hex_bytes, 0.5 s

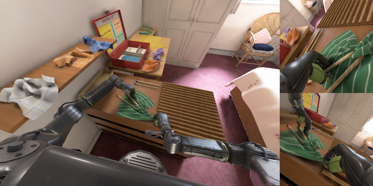R 101 588 261, -21 91 34, 18 -31 93, 0, tips 15 45 122, 21 56 125, 4 56 124, -13 52 122, -28 54 109. L -79 601 467, -8 99 -9, -78 -12 -61, 26, tips 15 -26 124, 21 -67 125, 4 -68 126, -13 -68 122, -28 -70 109. Base. Head 12 50. Camera 1315, 0 77 64, 100 0 0

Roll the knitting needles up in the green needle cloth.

800800800800800800FFF8008008008008008008008008008008008008008008007FA7F484E800800800D268017C28008008347FD80083D7FC80083F8007FF838800800800800800800
